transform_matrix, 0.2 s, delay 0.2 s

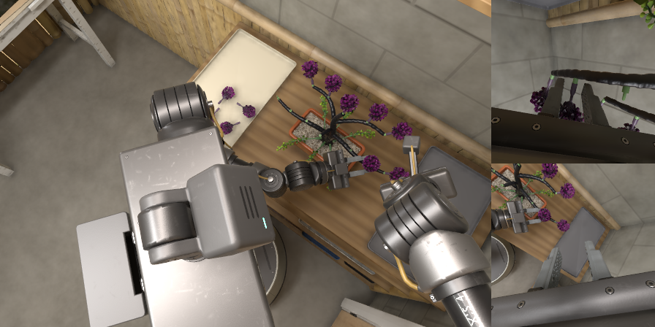R 479 7 1293, 47 28 -84, 88 -6 48, 36. L 524 125 970, 99 -8 -10, 10 97 23, 27. Base. Camera 136 -67 1983, 4 28 -96, 96 -27 -4
right matrix: -0.083 0.877 0.473 0.479 0.959 -0.059 0.278 0.007 0.272 0.477 -0.836 1.293; gripper: 0.036
left matrix: -0.074 0.099 0.992 0.524 0.239 0.968 -0.079 0.125 -0.968 0.232 -0.095 0.970; gripper: 0.027
base: 0.000 0.000 0.000

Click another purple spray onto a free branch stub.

left matrix: -0.094 0.135 0.986 0.462 0.207 0.972 -0.113 0.138 -0.974 0.194 -0.119 0.973
